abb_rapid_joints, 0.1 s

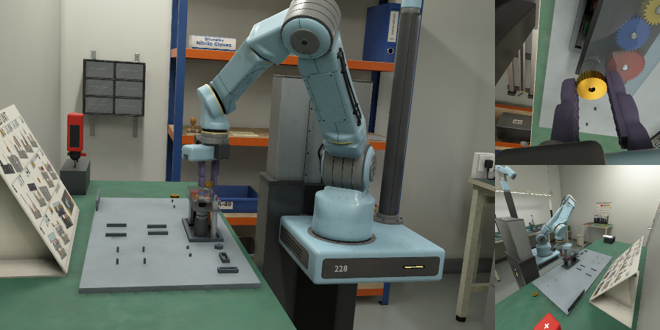R joints 36 42 -87 136 36 66 156, 7 -321 115, 0 -1 -100, 45 -89 0, 24. Torso joints 498. Base. Camera 1244 -527 383, -96 23 -18, 22 97 6
MoveAbsJ [35.9,42.1,-87.0,136.1,36.4,65.6,155.6], vmax, fine, tool0;
g_MoveTo 23.6;
Set_torso [497.9];
Set_base [0.0,0.0,0.0];

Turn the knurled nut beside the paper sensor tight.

MoveAbsJ [35.8,41.7,-86.5,136.0,35.7,64.9,154.2], vmax, fine, tool0;
g_MoveTo 38.9;
Set_base [-0.2,-0.1,0.0];
